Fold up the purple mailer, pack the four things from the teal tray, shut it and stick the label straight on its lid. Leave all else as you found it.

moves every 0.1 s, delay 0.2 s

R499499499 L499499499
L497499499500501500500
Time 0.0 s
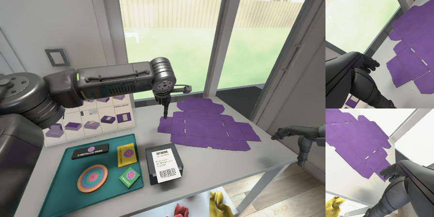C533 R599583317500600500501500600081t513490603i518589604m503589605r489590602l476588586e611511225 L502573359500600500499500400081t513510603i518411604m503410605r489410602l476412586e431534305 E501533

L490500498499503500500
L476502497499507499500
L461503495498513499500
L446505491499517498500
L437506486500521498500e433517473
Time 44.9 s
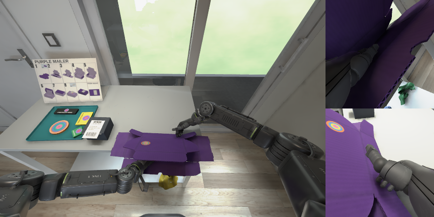C545 R526644340485581444426528561000t576564556i519567605m504563604r486565601l476569592e594590292 L487667318522593531456538419026t547413562i523378580m505371585r486378581l466397570e399605271 E500545

Rm497513501 Lm497514513r498512511l500499500
Rm500512501 Li500501500l500500501
Rm504508502 Li500501501m497514513r498512512l501502503
Rm505502502
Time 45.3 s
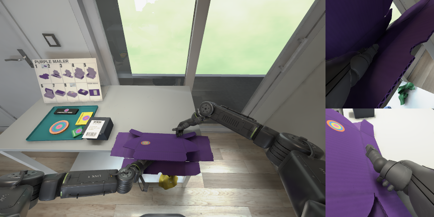C545 R526644340485581444426528561000t576564556i518568605m500570604r486565601l476569592e594590292 L487667318523593530456538419026t547413562i522379580m505371585r486378581l466395569e399605271 E500545

Ri499499501m505494503 Li500499500m496514514r498513512
Rm505494502 Lr498512511
Rm504493502 Li500501501m496515514r498513512l500501501
Rm503492501 Lm496513512
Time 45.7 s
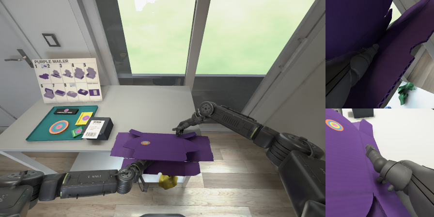C545 R527644340484582444426528562000t576564556i517568606m504573606r486565601l476569592e594590292 L487667318523592531456538419026t547413562i522378580m504371585r485378581l467397571e399605271 E500545

Ri501500499m502492500 Lm496514513l500501501
Ri501501499 Lm496513512l500501502
Li500501501m496514512
Ll500500501
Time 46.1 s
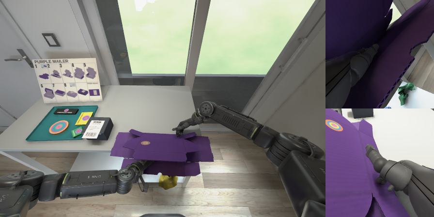C545 R526644340484582444426528562000t576564556i517567605m506570606r486565601l476569592e594590292 L487667318523592531456538419025t547413562i522379581m504371585r485378582l467397571e399605271 E500545

Li500501502m496514513
Li500501502m496514513l500501501
Ll500502503
Li500500501r497513511l500502502
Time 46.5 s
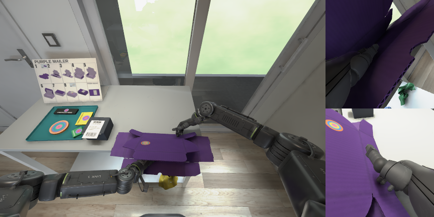C545 R526644340484582444426528562000t576564556i518568605m507570606r486565601l476569592e594590292 L487667318523592531456538419025t547413562i522379581m504371585r485378582l467397572e399605271 E500545

hold
Ll500500499
Lm496514512r498513511l500499498
hold
Lr498512511l500499497
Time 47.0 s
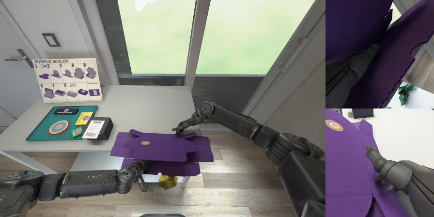C545 R526644340484582444426528562000t576564556i518568605m507570606r486565601l476569592e594590292 L487667318523592531455538419024t547413562i522380582m504372586r485379582l467398573e399605271 E500545

hold
Li500500499l500499497
Ll500499497
Li500500499r498512511l499499497
Li501500498m496513512l499499497
R500501498 Li501500498l499499496
R502495501496499500500 Ll500498495
R505489507494500501500 Li500500498l500499497
R506486514492502503500m501493500 Li500501499l501501501
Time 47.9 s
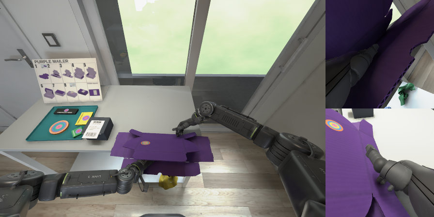C545 R527644340484581444426528561000t576564556i518568605m507570606r486565601l476569592e594590292 L487667318523592531455538419025t547413562i523379581m504371585r485378582l466396571e399605271 E500545

R507486521491505505500m501495500 Li500501502l500502503
R506489525490508506500m501496500e485494513 Ll500502504
R505491527491508505500e483490514
R504494528494506503500e480487516 Lr499512512
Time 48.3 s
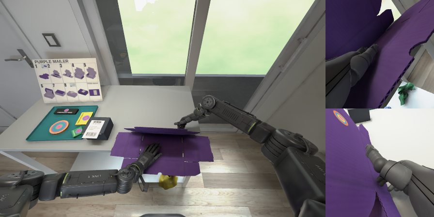C545 R529640345479575437427531561000t576564556i518567605m508565607r486565601l476569592e591589295 L487667318523593531455538419025t547413562i523380580m503371585r485378581l466397571e399605271 E500545

R505496528498503501500e477486518 Li499501501l501500500
R506498528502501500500e476487517
R512498526506499500500 Li499501502m497514513r499511511
R525497519511497499500
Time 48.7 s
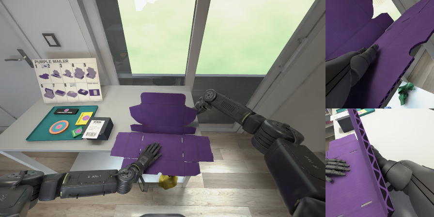C545 R530637354472570434430532563000t576564556i518567605m508563607r486565601l476569592e584585301 L487667318522592531455538419025t547413562i523380581m503371585r485378582l467397572e399605271 E500545

R538495512515495499500 Lr499512511l499500500
R549493506517493499500 Li499501501m496515513r498513512
R553492502518492499500 Li499500500
R554492500518492498500 Lr498512511
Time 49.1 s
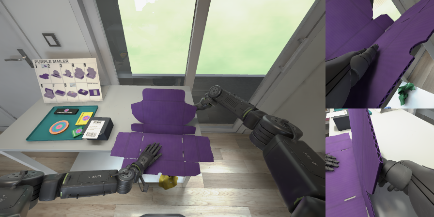C545 R540636361475578443427524564000t576564556i518567605m508563607r486565601l476569592e583582303 L487667318523592531455538419025t547413562i523379581m504371585r485378582l467397571e399605271 E500545

R548493499516493499500 Li500500501
R531495499511496499500
R514498500 Lr499512511
Re503496500 Li500503503m497515513r499513511
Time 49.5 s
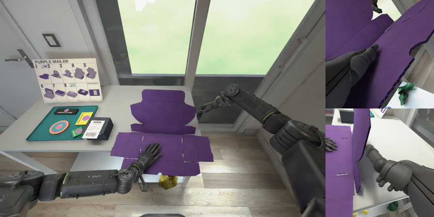C545 R558634362481589459422511561000t576564556i518567605m508563607r486565601l476569592e594580297 L487667318523592531456538419025t547413562i522379581m503371585r485378582l466397571e399605271 E500545

Li501500500
Li500503503m497515513
Li501500499m497515513
Li501500498r499513511
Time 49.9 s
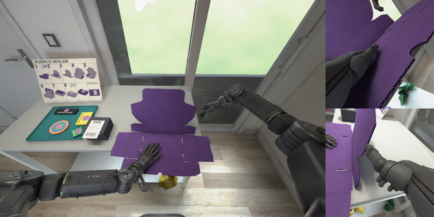C545 R560634362481590461421510561000t576564556i518567605m508563607r486565601l476569592e597579295 L487667318523592531456538419025t547413562i522380582m503372586r485379582l466397571e399605271 E500545

Li501499498
Li501499498m497515514r500513512
R499501501 Li501500498r500514512
Li501500497m497514513
Lr499513512
Li500502499r499512511
R499500500 Li499501500
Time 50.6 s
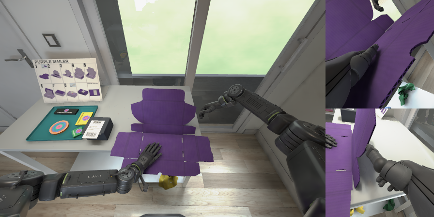C545 R560634362481590461421510561000t576564556i518567605m508563607r486565601l476569592e597579295 L487667318523592531456538419025t547413562i523379581m504371586r485379582l466397571e399605271 E500545

Li499500501m497514513r499513512
Rt501497503i499495501m499498500r502496501l498494500 Li500499501
R502497486502499500500t498484518i499497500m496501499r502499501l500499500 L497503497493501502500i500500502
R505493465504498499500t487470532i499499500m496503499r503501501l501500500 L496493495493503502500i500501502m497514513r499513512
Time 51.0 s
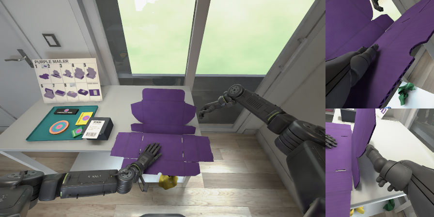C545 R560634362481590461421510561000t576564556i518567605m508563607r486565601l476569592e597579295 L487667318523592531456538419025t547413562i523380580m504371585r485378582l466397571e399605271 E500545

R504490448507496498500t468463539r502503500l502502500 L494486486493504502500i500500501e487482505
R498488439508495498500t446465531 L491483473493505501500m497513511r499510509e483481499
R482491444510494499500t449476517l501500500 L486486459493504499500m499511508e478482488
R463496454510493499500 L483489450493504498500m500506504r501503502
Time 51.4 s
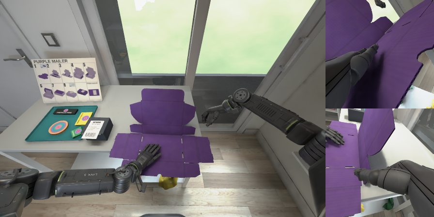C545 R561632349484593466420508559021t557531594i517565605m504565606r489565602l477568592e607578285 L485664314523594527452534419021t547413562i523380582m501378593r484386589l466397571e396602270 E500545

R449501467511492499500t487495501 L481492446493504497500r501491492
R442505475511491499500t495498500 L481494445494505496500i500500499m502492494r501489490
R439508484510491500500t497500500e487509515 L480496445494506495500m503489491r500490491
R439511491509491500500t498500500e479512524 L480498446494507495500m502489491r500495495
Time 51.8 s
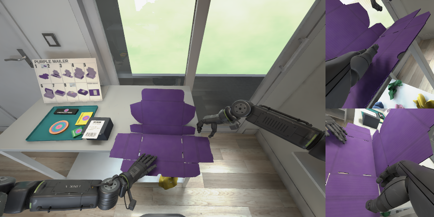C545 R549631335489597477415503553039t515514605i517565605m504566606r490566602l477568592e616576275 L480660298526595519449530419017t547413562i523379582m501386599r485385589l466397571e388597264 E500545

R439513497509492500500l499500500e473514529 L481501450494507495500m501492492r500498498
R439514501509492499500 L483505455494506495500
R443518503508492498500 L487512464495504496500i500500501
R448524505508492496500 L491519474496503497500
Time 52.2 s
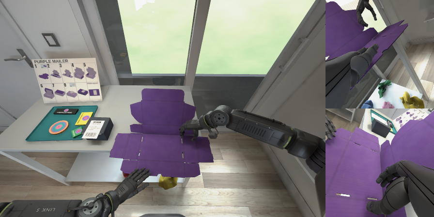C545 R528635333492599487410498544039t513513605i517565605m504566606r490566602l477568592e610580282 L474659280533594510445528422024t547413562i523379581m503373588r485378582l466397571e380590252 E500545

R456530506507493494500 L496526486497502497500r500500499e504508497
R463533507507494494500 L498531495498501497500e507514502
R475531505505496495500 L500525499i500500499r500500499
R488526502 Lr501500500
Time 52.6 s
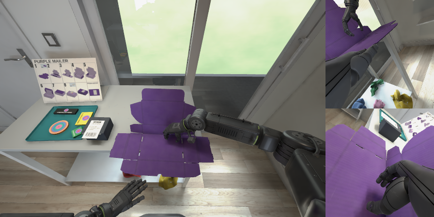C545 R510644335498600495406500535039t513513605i517565605m504566606r490566602l476568592e597586291 L471666271537593505443527422025t547413562i523379582m503372586r485378582l466397571e379589247 E500545

R497517500502499499500 L501504499i500500499r500500501
R501509499
hold
hold
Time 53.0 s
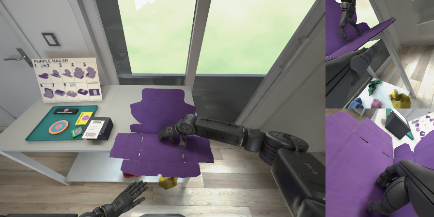C545 R505652336501600499405502532039t513513605i517565605m504566606r490566602l476568592e590591294 L471671271539592504444527422024t547413562i523380581m503372586r485378581l466397571e381592247 E500545

Lr500499499
hold
hold
Lr500499499
R502499498
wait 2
